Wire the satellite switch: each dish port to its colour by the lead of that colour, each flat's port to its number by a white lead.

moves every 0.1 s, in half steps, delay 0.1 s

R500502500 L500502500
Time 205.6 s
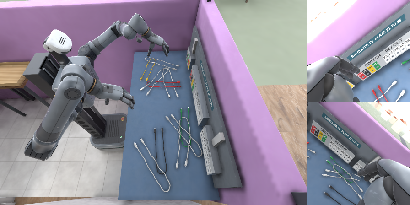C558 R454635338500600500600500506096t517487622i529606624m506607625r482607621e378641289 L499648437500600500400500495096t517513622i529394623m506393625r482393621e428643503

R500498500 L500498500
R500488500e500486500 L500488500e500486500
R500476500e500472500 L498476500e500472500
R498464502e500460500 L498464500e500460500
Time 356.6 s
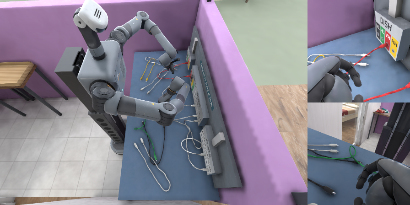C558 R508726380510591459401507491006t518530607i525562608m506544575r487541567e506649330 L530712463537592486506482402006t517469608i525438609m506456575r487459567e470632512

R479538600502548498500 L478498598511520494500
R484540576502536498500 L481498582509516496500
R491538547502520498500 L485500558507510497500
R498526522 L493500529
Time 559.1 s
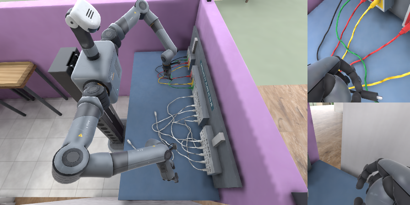C558 R518711276539591513513508401006t517531608i525562609m506544575r487540566e432610269 L523720447503584446501446416000t514463607i524449609m506455563r486457556e473613503

L569500499518432489500t505488495i499511493m500500501r500500501e552494449
L570508497529434485500t505491497i499509495e564498430
L571520499537438485500t505495498i500506496m500501503r500501502
L571528501539444487500t504496499i499505497m500501504r500501503
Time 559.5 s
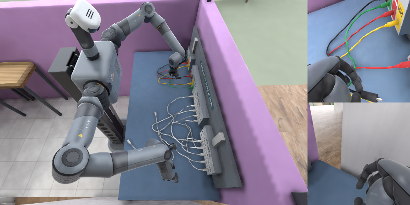C558 R518711276539591512513508401006t517531608i525562609m506544575r487540566e432610269 L539720448532589467539456419000t514463607i524449610m506455564r486457557e483613492

L557532498530462489500m500501504r500501504
L539532499517482495500
L520520502507494497500t504495498m500500502r500501503
Lm500500502
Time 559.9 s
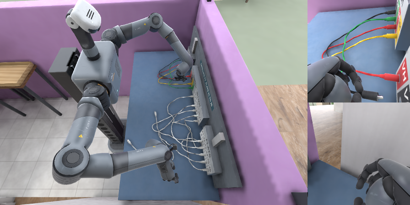C558 R518711275539591513513508401006t517531608i525562609m506544575r487540566e432611268 L550726448542591493556468423000t514464608i524449610m506456569r487459561e495620476

Lt504494497i500506496m500500501r500500499
L498502500m500500499
Li500505497
Lt503495498
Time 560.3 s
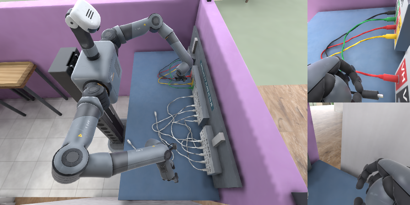C558 R518711276539591513513508401006t517531608i525562609m506544575r487540566e432611269 L551726449543590493555468423000t515464608i524449610m506456569r487459561e495621475

hold
hold
L512504502499504504500
L532506502498512512500
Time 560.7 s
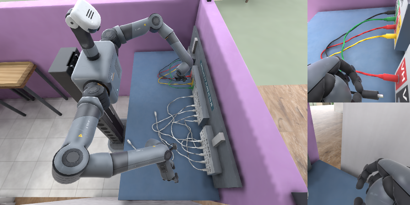C558 R518711276539591513513508401006t517531608i525562609m506544575r487540566e432611269 L551727449542590493555468423000t515464608i524449610m506456569r487459561e495621475

L535512500496512511500
L520518500497506506500
L506518501500502502500
L502510500
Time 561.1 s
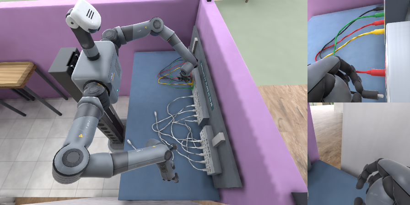C558 R518711276539591513513508401006t517531608i525562609m506544575r487540566e432611269 L556729448536593489552470420000t515464608i524449610m506456569r487459561e496625473

hold
hold
hold
L504504501
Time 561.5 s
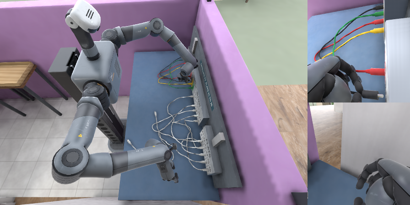C558 R518711276539591513513508401006t517531608i525562609m506544575r487540566e432611269 L556730448536593489552470420000t515464608i524449610m506456569r487459561e497626472

L506506501
L506504499
L508502499
L512502500
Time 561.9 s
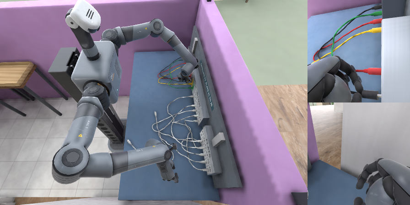C558 R518711276539591513513508401006t517531608i525562609m506544575r487540566e432611269 L557730448536593489552470420000t515464608i524449610m506456569r487459561e497627472

L514500501
L512498500500500498500r500500501
L512494500501500496500m500500501
L512492500501502494500
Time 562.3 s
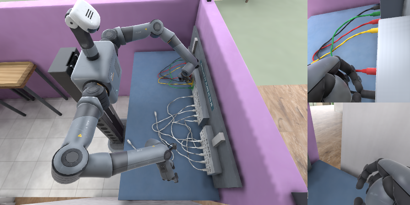C558 R518711276539591513513508401006t517531608i525562609m506544575r487540566e432611269 L558730449536593489552470420000t514463608i524448610m506456569r487459561e497628471

L512492500501502494500r500500501
L512492500501502494500m500500501
L512492500t504495497i499507495
L512494500501500496500t504494497i499508495
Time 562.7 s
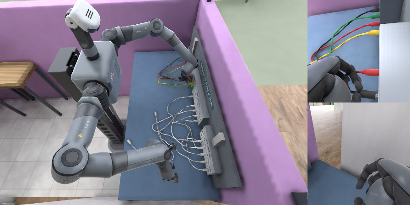C558 R518711276539591513513508401006t517531608i525562609m506544575r487540566e432611269 L559729449539592489550469419000t514463608i524447611m506456570r487459562e497626472

L511496498
Lt504493496i499509494m500500499r500500499
hold
Lt505492496i499511494m500500498
L513496496
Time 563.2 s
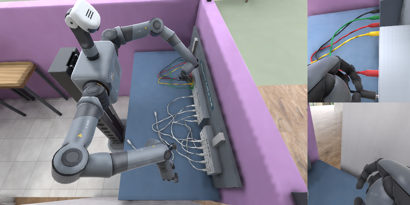C558 R518711276539591513513508401006t517531608i525562609m506544575r487540566e432611269 L559728449540591490550469419000t514463608i524447610m506456569r487459561e497625472

L516494493t505490495i499512492r500500499
L520492491
L522492490
L524494492t506490495i499514491m500500499r500499499
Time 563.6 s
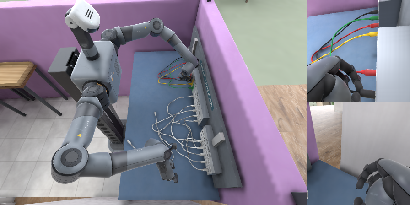C558 R518710276539591513513508401006t517531608i525562609m506544575r487540566e432611269 L560727448539591490550469419000t513462607i524446611m506456568r487459561e497626471

L525496495t506490495i499515490m500499498r500499498
L527498495
L530498493t506489495i499517489
L530498491498502498500
